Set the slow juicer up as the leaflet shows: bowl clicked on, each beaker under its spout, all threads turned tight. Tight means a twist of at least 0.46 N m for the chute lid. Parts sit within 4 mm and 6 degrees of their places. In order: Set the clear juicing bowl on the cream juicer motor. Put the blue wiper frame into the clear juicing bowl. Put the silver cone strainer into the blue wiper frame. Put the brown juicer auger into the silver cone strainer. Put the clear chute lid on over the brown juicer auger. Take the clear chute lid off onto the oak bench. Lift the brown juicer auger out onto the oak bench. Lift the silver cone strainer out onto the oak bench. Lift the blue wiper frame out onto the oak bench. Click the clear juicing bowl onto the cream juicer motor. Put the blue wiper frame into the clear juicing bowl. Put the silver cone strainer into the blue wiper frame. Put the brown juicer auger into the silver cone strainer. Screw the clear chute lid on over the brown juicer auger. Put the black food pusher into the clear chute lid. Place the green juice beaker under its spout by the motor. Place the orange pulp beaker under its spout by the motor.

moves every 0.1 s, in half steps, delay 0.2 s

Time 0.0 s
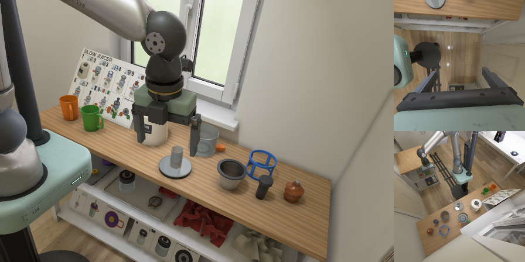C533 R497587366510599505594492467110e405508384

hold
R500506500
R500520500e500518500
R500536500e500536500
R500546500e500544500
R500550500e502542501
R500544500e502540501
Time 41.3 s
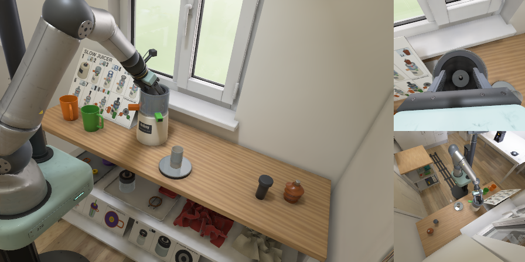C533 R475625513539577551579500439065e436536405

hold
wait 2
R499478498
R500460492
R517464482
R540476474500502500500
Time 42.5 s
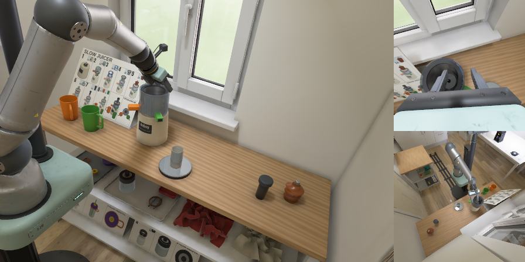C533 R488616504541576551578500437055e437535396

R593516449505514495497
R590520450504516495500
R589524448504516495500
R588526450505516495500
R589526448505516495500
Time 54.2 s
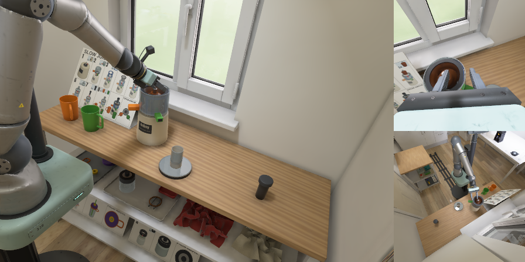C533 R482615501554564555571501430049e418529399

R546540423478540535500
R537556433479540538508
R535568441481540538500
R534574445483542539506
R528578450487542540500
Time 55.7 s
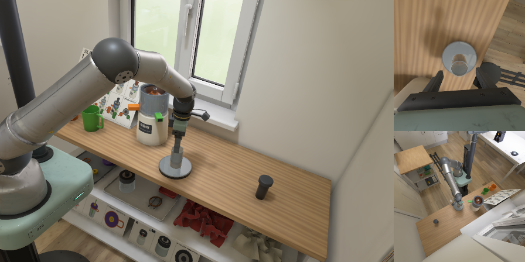C533 R505657463499600500491500400079e463554396

R500500500
hold
hold
R500520500
R501540498
R501552498
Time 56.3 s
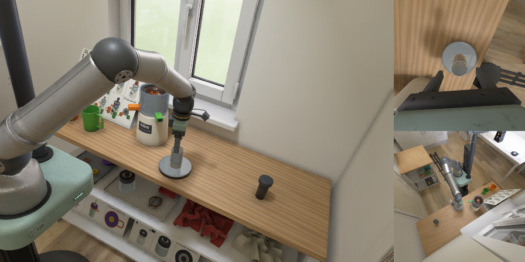C533 R505657463500600500491500400079e463554396

R502550501
R502544501
R500534500
R498520499
R500508500500500500460
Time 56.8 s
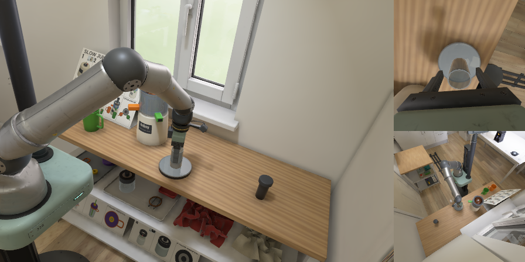C533 R505669462500600500491500400079e467559398

R500502500
R500502500
hold
R500502500
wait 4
R500474500500498500500
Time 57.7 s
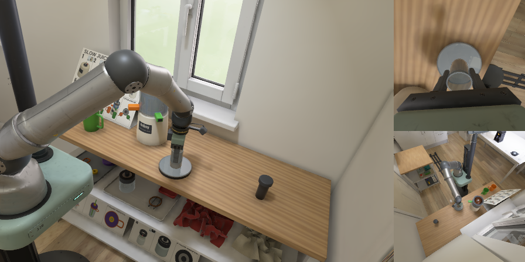C533 R505672462500600500491500400048e468561399

R501444502500496500500
R500416508500488500500
R500404515500478500500
R501398519500470500500
R499400525500468500500
R496402528500466500500
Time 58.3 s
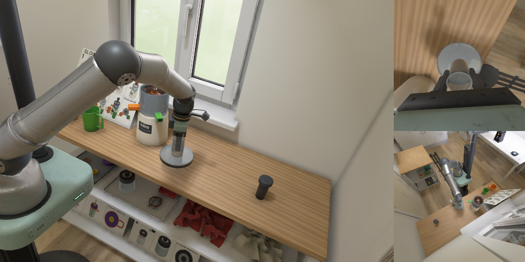C533 R505656464500600500501500400048e463554396

R495402528500466500500
R494402529500466500500
R491404533500466500500
R484406537500466500500
R476410541500466500500
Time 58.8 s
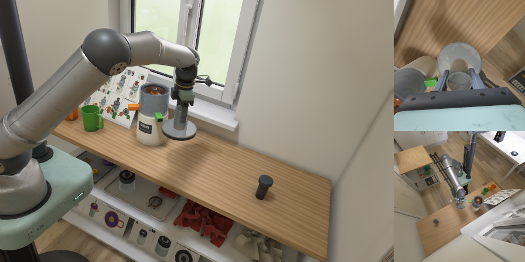C533 R504628472500600500533500406048e458550396

R466420549500466500500
R456434554500466500500
R443458563500466500500
R432482568500466500500
R427502571500468500500
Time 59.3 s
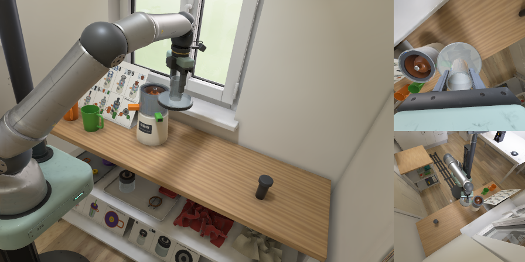C533 R496604484500600500562500422048e455548403

R428514567500472500500
R437516555502482501500
R452512541502492501500
R473508522
R492504508
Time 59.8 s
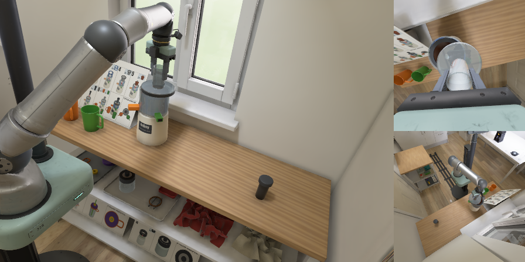C533 R477605502500600500581500441048e453550415

hold
R500498500
hold
hold
R500500500
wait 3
R501500511
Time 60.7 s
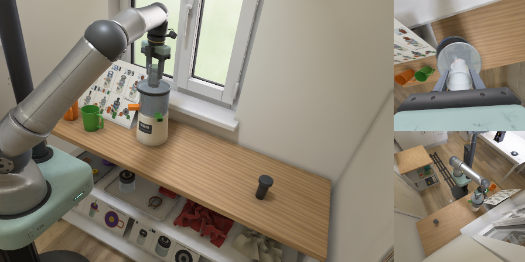C533 R474606505500600500581500442048e452551417

R502502521
R503506526
R502504523
R502504517
R502506509
R501506504
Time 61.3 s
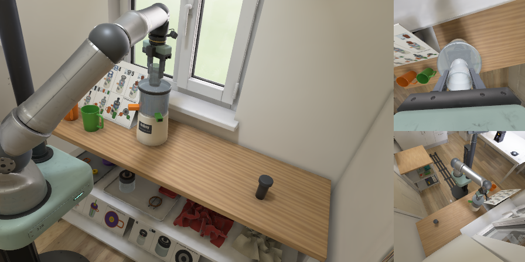C533 R474607510500600500581500442048e453554422

R499506502
R499508502
R500510500
hold
hold
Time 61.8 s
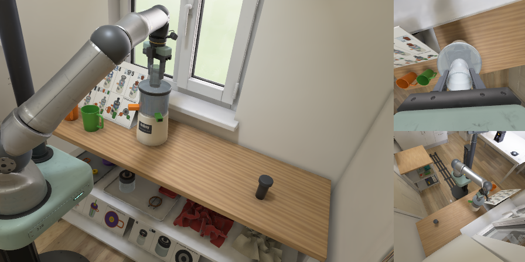C533 R474609512500600500581500442048e453555424

hold
R500504500
R500508500
R500508500500508500500
R500504500500518500500
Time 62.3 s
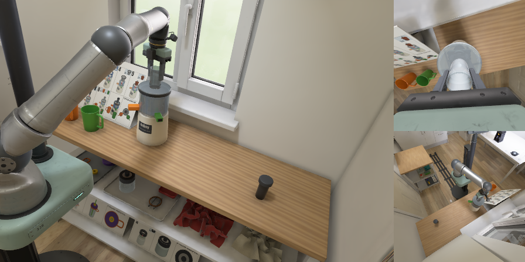C533 R474610512500600500581500442048e454555423

R500504500500534500500
R498504499500552500500
R498504499500564500500
R498504499500570500500
R498504499500572500500
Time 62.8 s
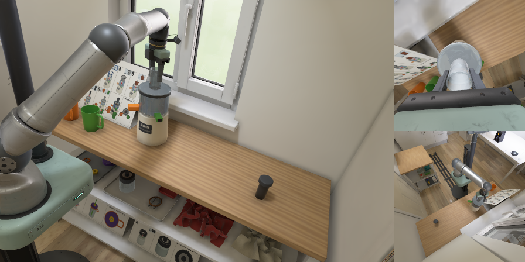C533 R474611512500600500559500419048e452554424

R498504499500572500500
R498504501500572500500
R498504501500572500500
R498504501500568500500
R498504501500560500500
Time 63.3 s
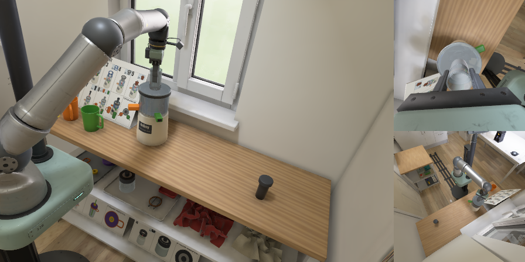C533 R474611512500600500501500400048e448551425

R498502501500550500500
R500502500500540500500
R500502500500530500500
R500502500500522500500
R500502500500518500500
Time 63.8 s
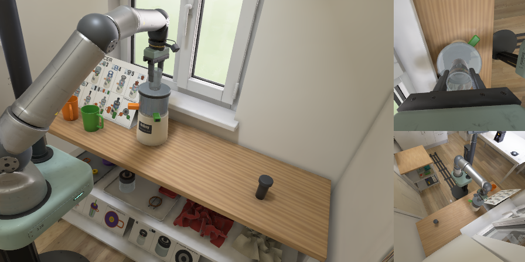C533 R474612512500600500451500413048e445550426

R500502500500514500500
hold
R500502500500506500500
hold
hold
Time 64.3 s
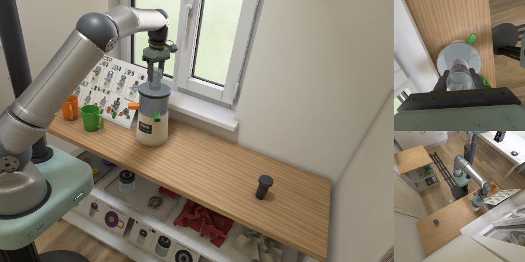C533 R474612512500600500440500420048e444549427

R500502500500504500500
R500502500500506500500
hold
hold
R500502500500504500500
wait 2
R500502500500504500500
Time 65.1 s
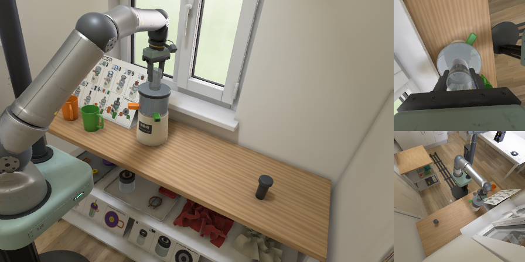C533 R474612512500600500438500421048e444549427

R500502500500506500500
hold
hold
R500502500500504500500
hold
hold
R500502500500504500500
R500502500500506500500
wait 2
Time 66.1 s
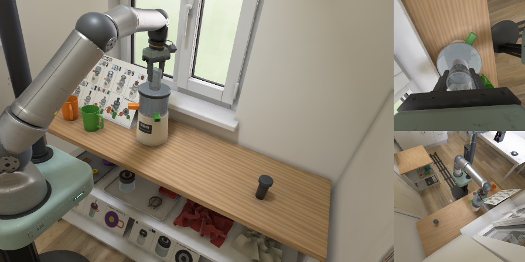C533 R474612512500600500436500423048e444549427

R500502500500504500500
hold
hold
R500502500500504500500
R500502500500506500500
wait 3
R500502500500506500500
hold
R500502500500508500500
hold
hold
R500502500500506500532
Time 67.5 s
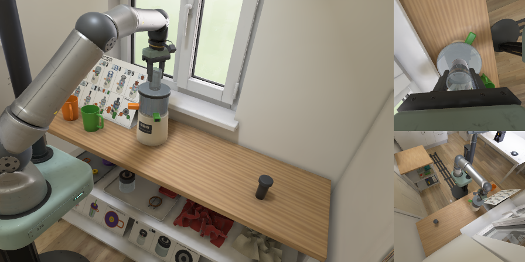C533 R474612512500600500435500424048e444549427

hold
hold
hold
hold
R500500500500502500500
hold
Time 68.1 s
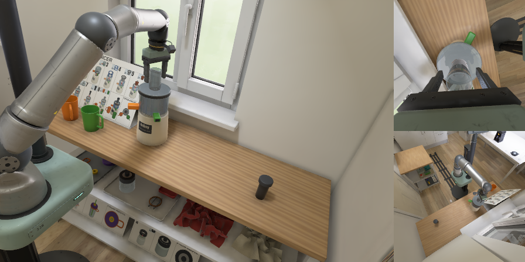C533 R474612512500600500433500426080e444549427

hold
R502502501500500500460
R502502501500500500460
R500502500500500500473
hold
